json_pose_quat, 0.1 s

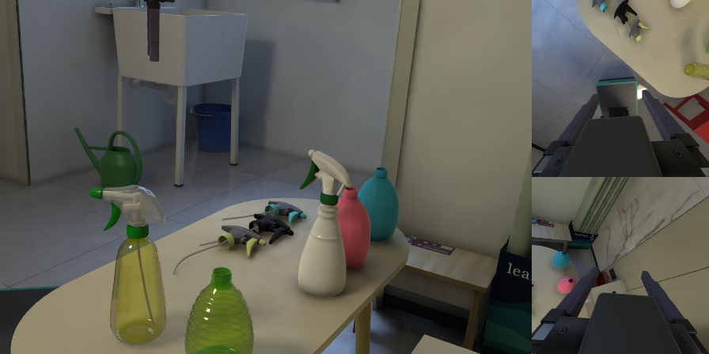R 657 -307 567, 86 -11 -49, 22 -79 57, 80. L 386 -60 387, 0 0 -100, 0 -100 0, 80. Camera 325 -1291 533, 23 92 -31, 97 -22 6
{"right": {"position": [0.657, -0.307, 0.567], "rotation": [0.207, 0.827, 0.246, 0.461], "gripper": 0.080}, "left": {"position": [0.386, -0.060, 0.387], "rotation": [0.001, -1.000, 0.000, 0.001], "gripper": 0.080}}

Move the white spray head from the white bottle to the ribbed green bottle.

{"right": {"position": [0.656, -0.311, 0.553], "rotation": [0.145, 0.900, 0.047, 0.409]}}
